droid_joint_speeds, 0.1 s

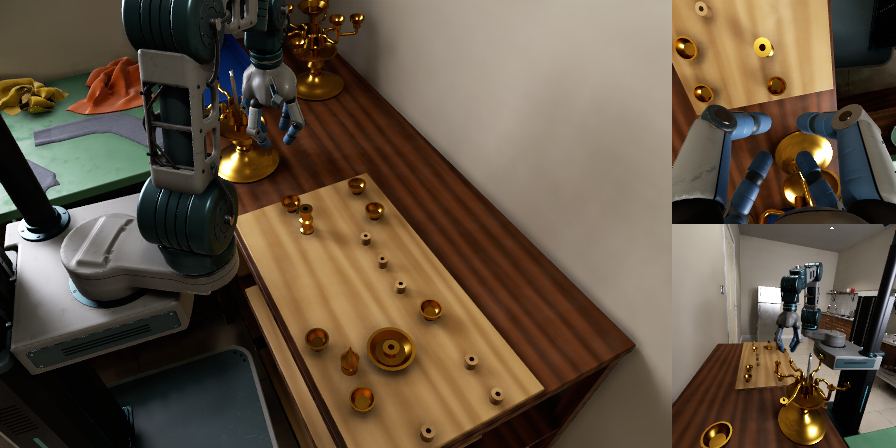R joints 29 -84 10 107 -1 62 -74, 405 213 213, 0 1 -100, -64 77 1, 46, tips 0 -32 158, 33 0 157, 0 33 157, -33 0 157. Torso joints 591. Base. Camera 223 -656 853, 24 65 -72, 94 -35 -1

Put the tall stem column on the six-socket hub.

[0.41, -0.04, -0.05, 0.51, 0.11, -0.52, -0.26, 0.71, 0.000, 0.000, 0.000, 0.000, 0.000, 0.000, 0.000, 0.000, 0.000, 0.000, 0.000, 0.000, 0.000, 0.000, 0.000, 0.00]
